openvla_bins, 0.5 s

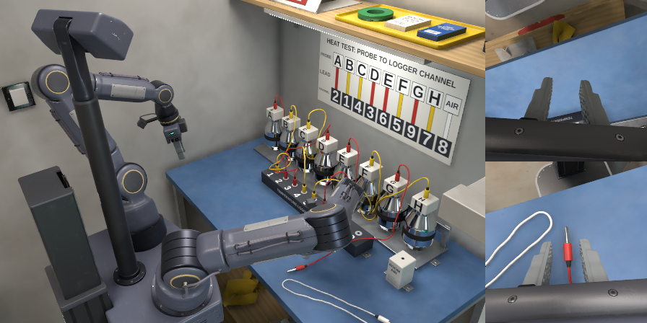R 183 267 1343, -54 80 26, -33 -49 80, 32. L -205 -31 1498, 22 81 54, -13 -53 84, 32. Base. Camera 1030, -5 -84 -54

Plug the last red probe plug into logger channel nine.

127 142 136 124 124 138 73 128 128 128 128 128 128 73 128 128 128
